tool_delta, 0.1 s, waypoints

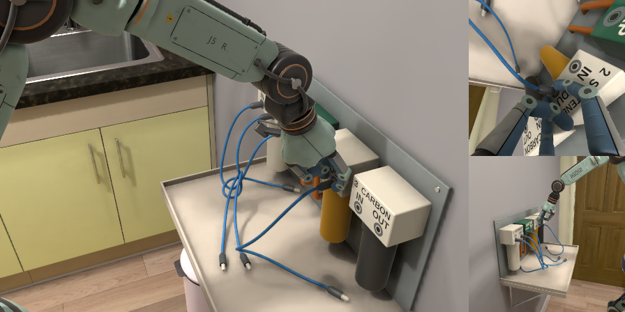R 150 511 640, 37 92 15, 85 -40 35, 31, tips 0 28 99, 19 10 146, -18 10 147. Camera 1564, -1 58 82, 100 2 0

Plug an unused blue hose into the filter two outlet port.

Rt500500502i500499500m500499500
